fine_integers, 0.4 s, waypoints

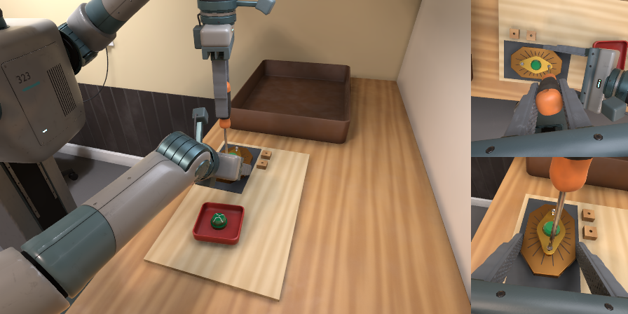R 583 -68 829, 16 76 -63, 98 -20 0, 88. L 579 -74 992, 0 0 -100, 5 -100 0, 33. Base. Camera 674 -622 1256, -10 81 -58, 99 11 -2
58338,-6761,82933,-18821,-15341,-8992,8760,57899,-7357,99221,-31391,-794,61,3258,0,0,0

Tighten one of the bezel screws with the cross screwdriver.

58341,-6763,82817,-18859,-15373,-8945,7736,58153,-7608,99221,-26806,-16339,19,0,-1,1,0
